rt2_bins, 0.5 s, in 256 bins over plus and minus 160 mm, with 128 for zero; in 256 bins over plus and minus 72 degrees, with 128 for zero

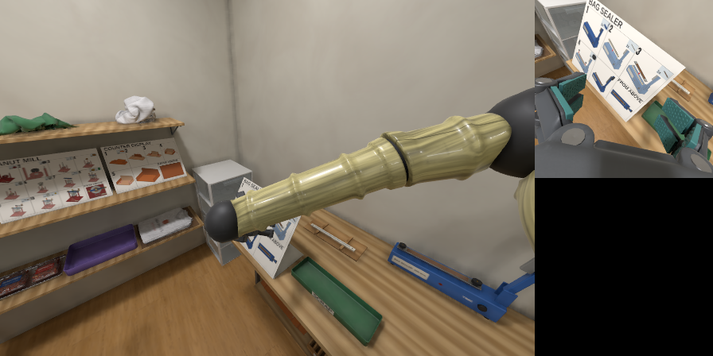R 517 317 292, 73 20 -65, 23 -97 -3, 112. Camera 130 46 688, 78 45 -43, 50 -87 0

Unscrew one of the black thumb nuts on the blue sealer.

0 168 66 119 116 127 138 24
